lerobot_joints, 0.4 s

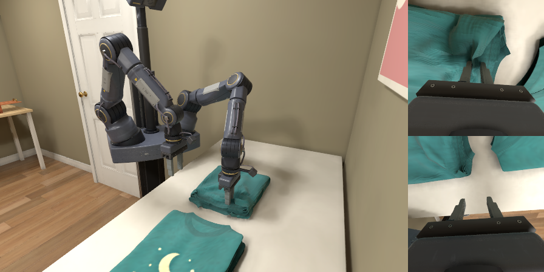R joints -31 46 -5 103 -21 42 10, 422 -15 147, 0 0 -100, 57 -82 0, 50. L joints 12 65 22 81 -55 51 74, 549 161 29, 0 0 -100, 57 -82 0, 20. Torso joints 585. Base. Camera 1194 -265 580, -84 41 -34, 44 90 -1
{"right_j1.pos": -31.3, "right_j2.pos": 45.8, "right_j3.pos": -5.1, "right_j4.pos": 103.0, "right_j5.pos": -21.2, "right_j6.pos": 42.4, "right_j7.pos": 9.7, "right_grip.pos": 45, "left_j1.pos": 12.3, "left_j2.pos": 64.6, "left_j3.pos": 21.6, "left_j4.pos": 80.7, "left_j5.pos": -55.1, "left_j6.pos": 51.0, "left_j7.pos": 73.9, "left_grip.pos": 19, "t1.pos": 585.2, "forward.pos": 0.0, "left.pos": 0.0, "turn_left.pos": 0.0}

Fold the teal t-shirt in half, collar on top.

{"right_j1.pos": -31.3, "right_j2.pos": 45.8, "right_j3.pos": -5.1, "right_j4.pos": 103.0, "right_j5.pos": -21.2, "right_j6.pos": 42.4, "right_j7.pos": 9.7, "right_grip.pos": 45, "left_j1.pos": 11.7, "left_j2.pos": 65.1, "left_j3.pos": 21.6, "left_j4.pos": 79.7, "left_j5.pos": -54.9, "left_j6.pos": 51.2, "left_j7.pos": 73.9, "left_grip.pos": 5, "t1.pos": 585.2, "forward.pos": -0.2, "left.pos": 0.0, "turn_left.pos": 0.0}
